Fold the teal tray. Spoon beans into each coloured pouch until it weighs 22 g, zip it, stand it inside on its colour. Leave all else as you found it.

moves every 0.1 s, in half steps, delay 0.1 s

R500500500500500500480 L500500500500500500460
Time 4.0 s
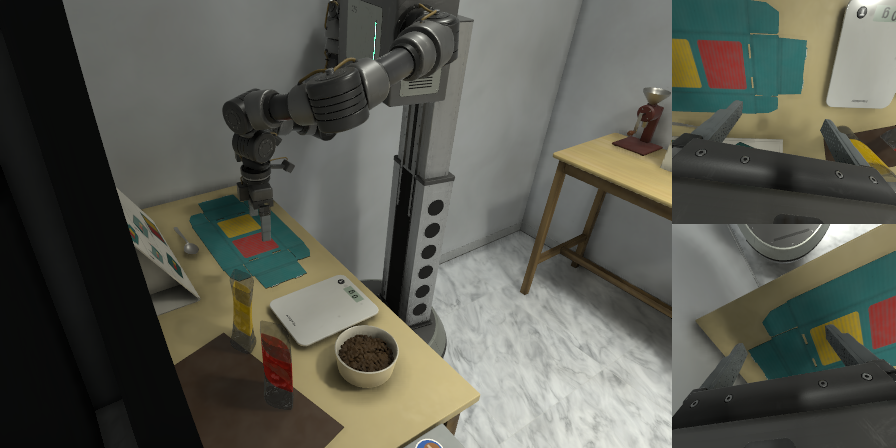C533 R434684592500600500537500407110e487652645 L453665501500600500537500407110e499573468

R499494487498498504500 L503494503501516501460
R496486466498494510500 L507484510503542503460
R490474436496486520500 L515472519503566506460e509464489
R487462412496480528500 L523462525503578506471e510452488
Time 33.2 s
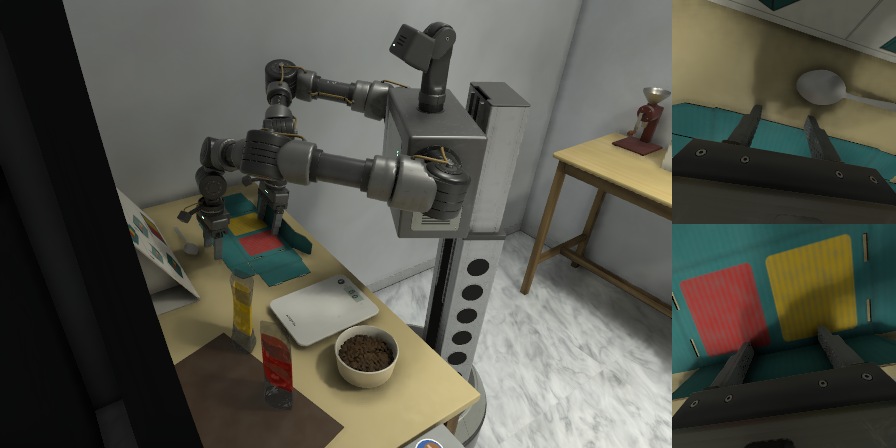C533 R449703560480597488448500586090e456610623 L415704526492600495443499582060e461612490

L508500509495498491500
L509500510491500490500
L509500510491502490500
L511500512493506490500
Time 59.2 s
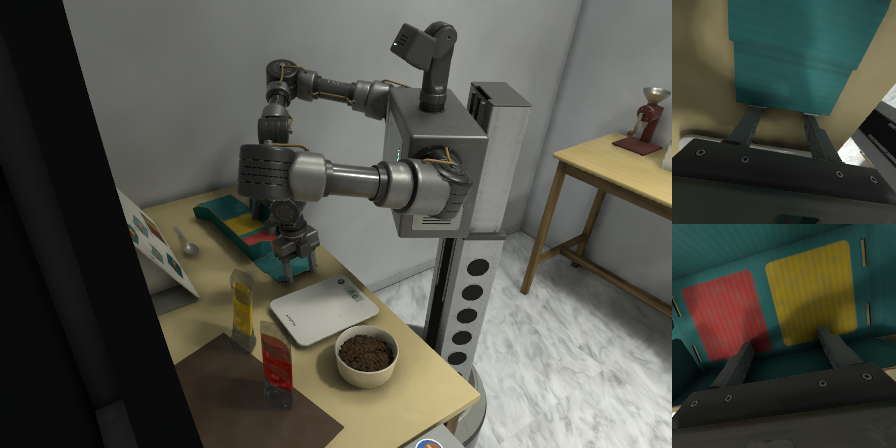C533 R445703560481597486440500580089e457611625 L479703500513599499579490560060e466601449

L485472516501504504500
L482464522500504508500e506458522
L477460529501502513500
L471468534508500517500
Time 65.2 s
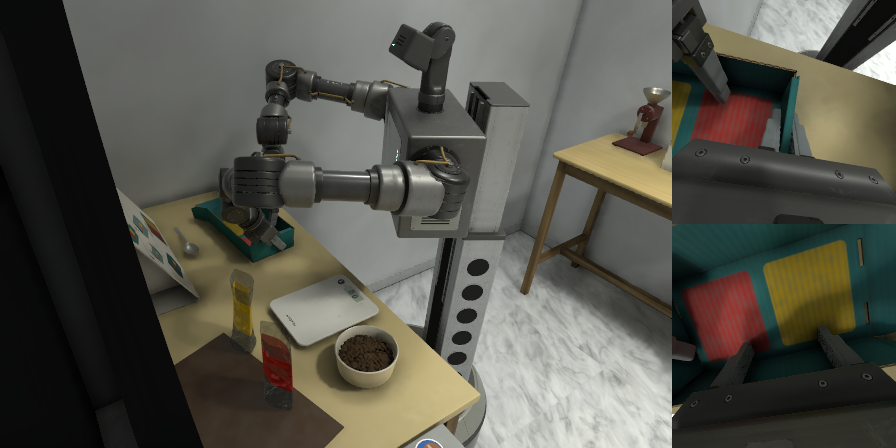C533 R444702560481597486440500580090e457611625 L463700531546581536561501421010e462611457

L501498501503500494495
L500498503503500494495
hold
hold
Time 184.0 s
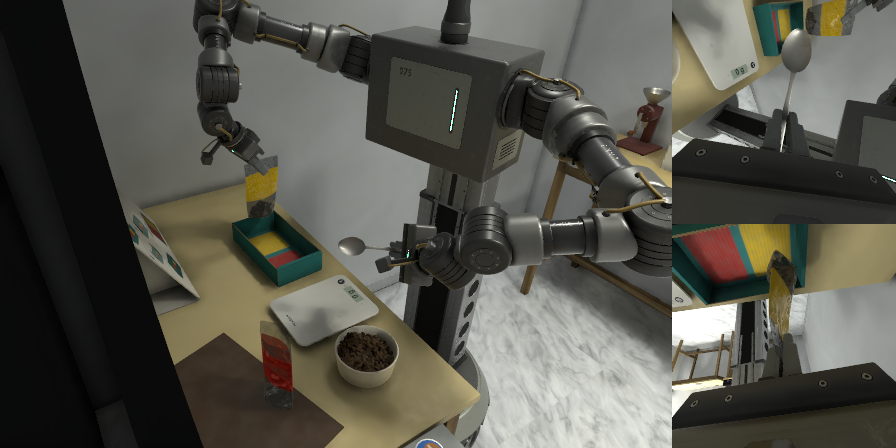C533 R452647540543583536435500576002e424554568 L530647455471549582506415552008e613593394

hold
hold
hold
hold
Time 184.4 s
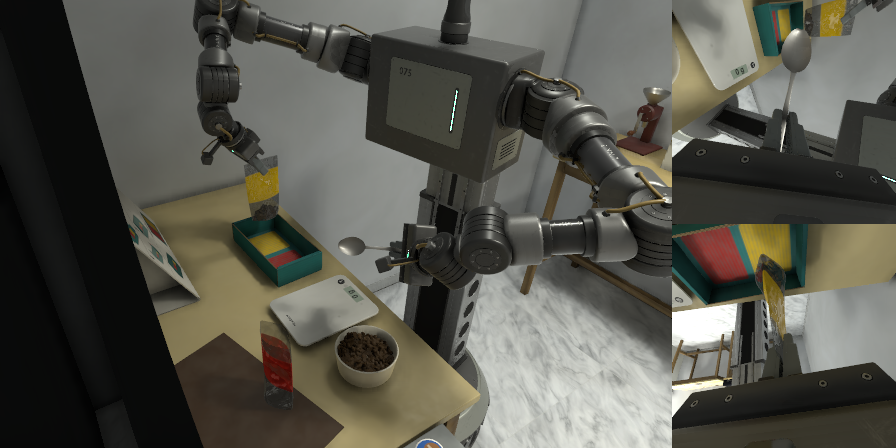C533 R452647540543583536435500576002e424554568 L530647455471549582506415552008e613593394

hold
hold
hold
hold
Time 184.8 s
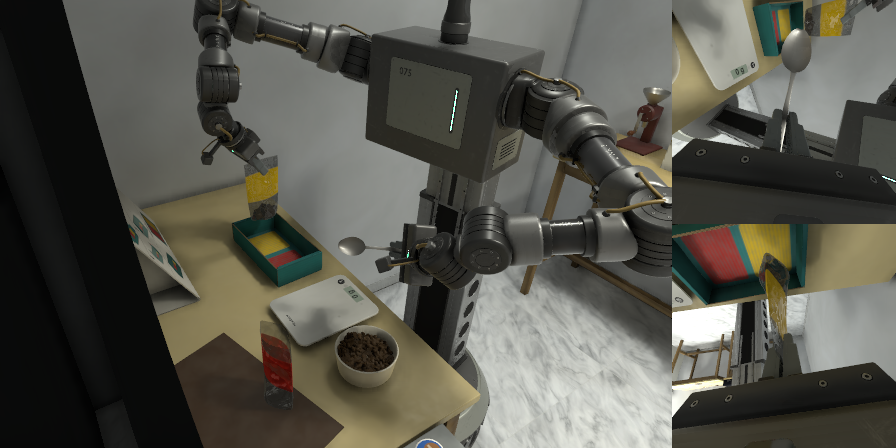C533 R452647540543583536435500576002e424554568 L530647455471549582506415552008e613593394

hold
hold
hold
hold
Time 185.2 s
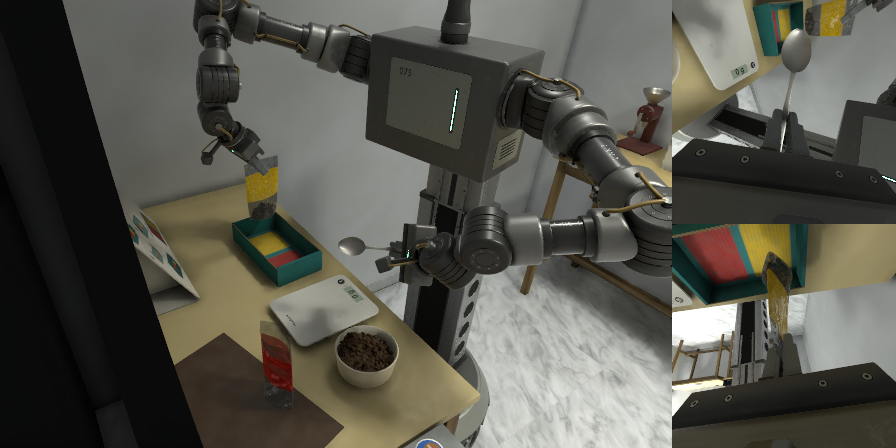C533 R452647540543583536435500576002e424554568 L530647455471549582506415552008e613593394

hold
hold
hold
hold
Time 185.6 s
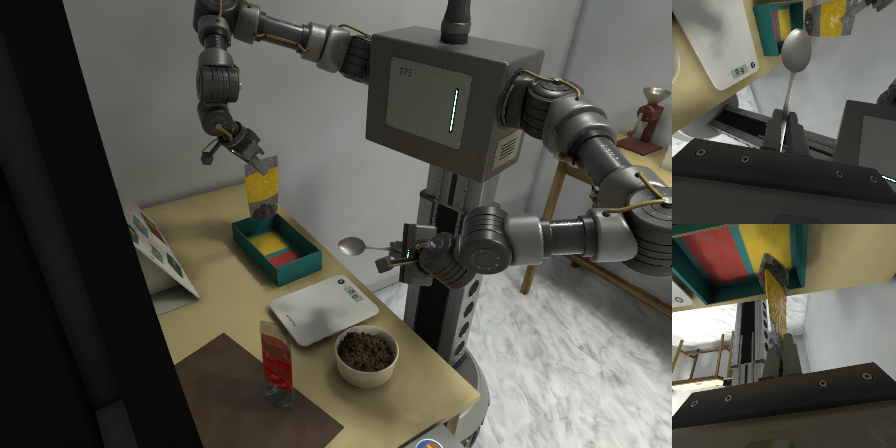C533 R452647540543583536435500576002e424554568 L530647455471549582506415552008e613593394

hold
hold
hold
hold
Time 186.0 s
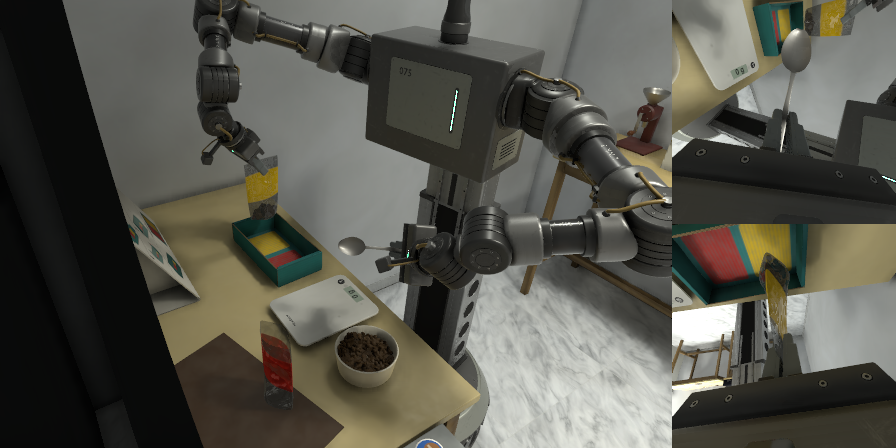C533 R452647540543583536435500576002e424554568 L530647455471549582506415552008e613593394

hold
hold
hold
hold
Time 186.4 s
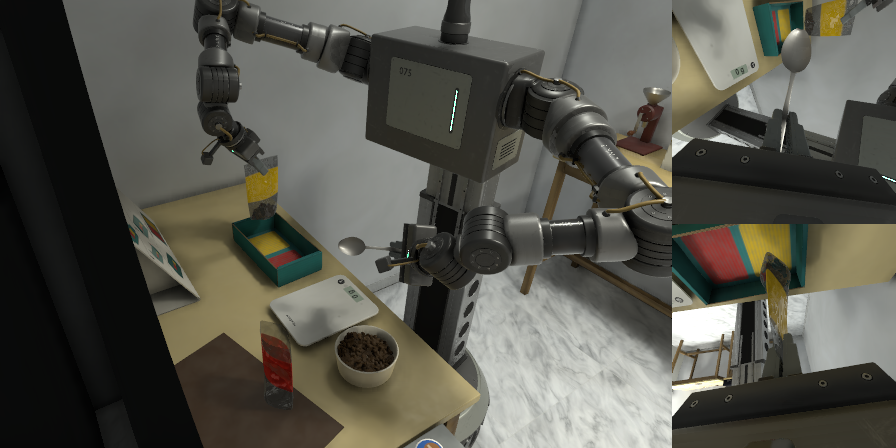C533 R452647540543583536435500576002e424554568 L530647455471549582506415552008e613593394

hold
hold
hold
hold
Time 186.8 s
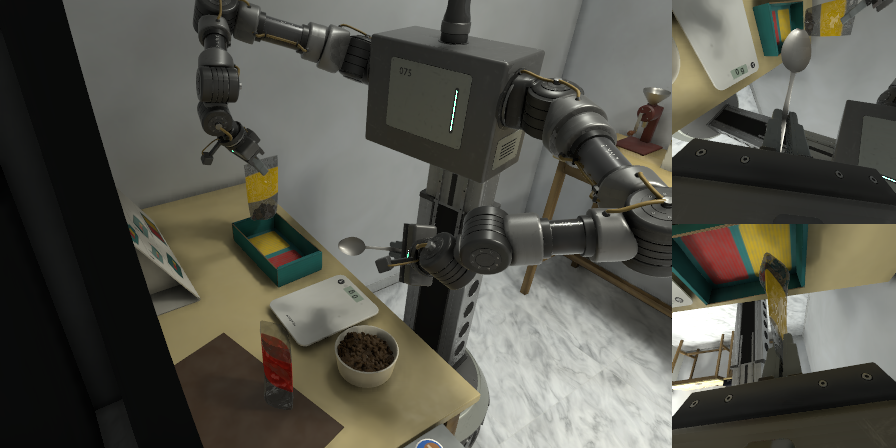C533 R452647540543583536435500576002e424554568 L530647455471549582506415552008e613593394

hold
hold
hold
hold
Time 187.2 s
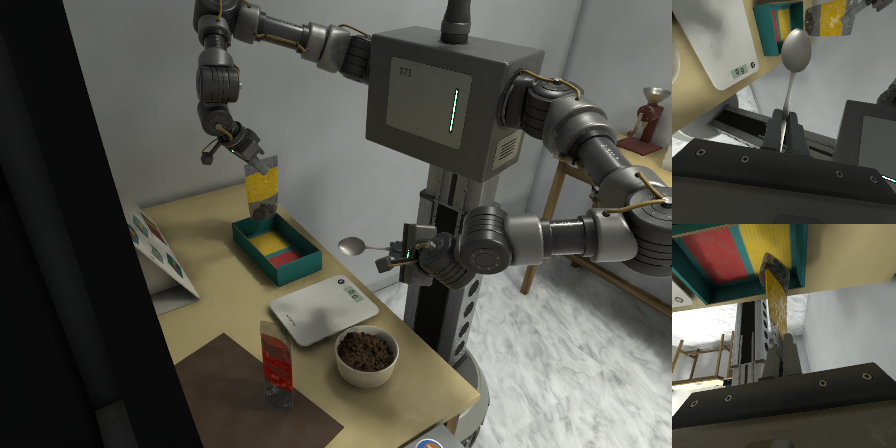C533 R452647540543583536435500576002e424554568 L530647455471549582506415552008e613593394

hold
hold
hold
hold
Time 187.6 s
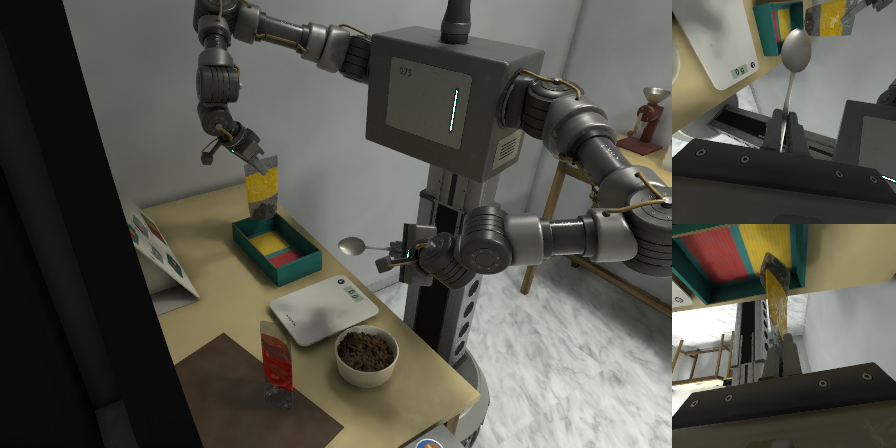C533 R452647540543583536435500576002e424554568 L530647455471549582506415552008e613593394

hold
hold
hold
hold
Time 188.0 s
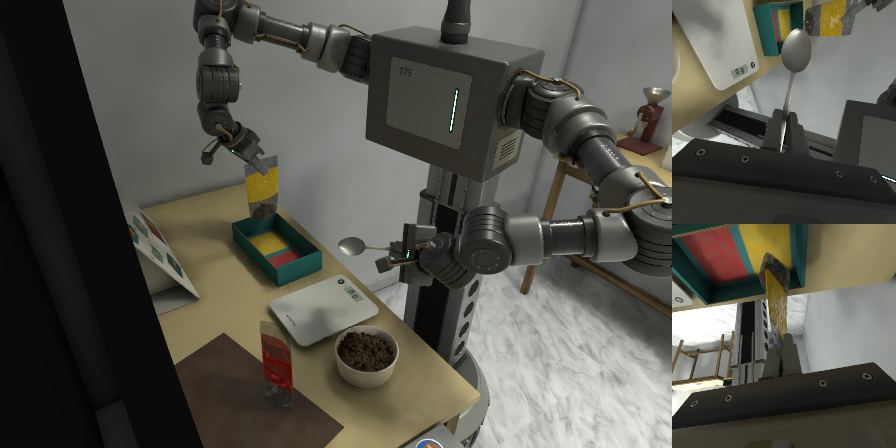C533 R452647540543583536435500576002e424554568 L530647455471549582506415552008e613593394

hold
hold
hold
hold
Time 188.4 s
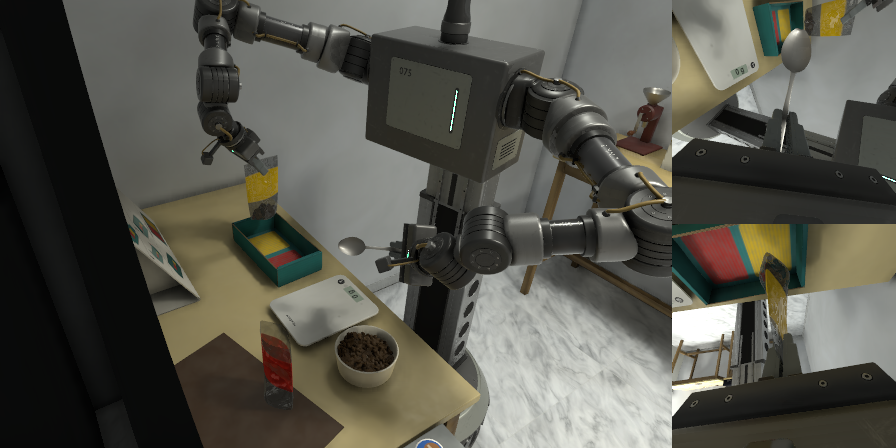C533 R452647540543583536435500576002e424554568 L530647455471549582506415552008e613593394

hold
hold
hold
hold
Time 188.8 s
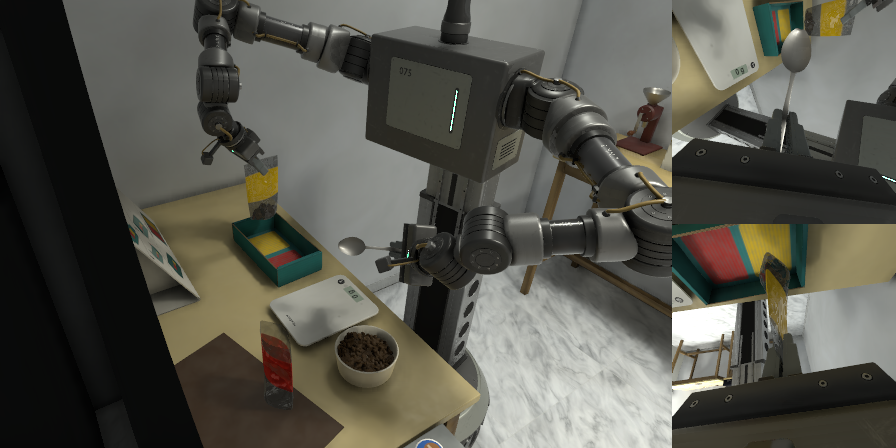C533 R452647540543583536435500576002e424554568 L530647455471549582506415552008e613593394

hold
hold
hold
hold
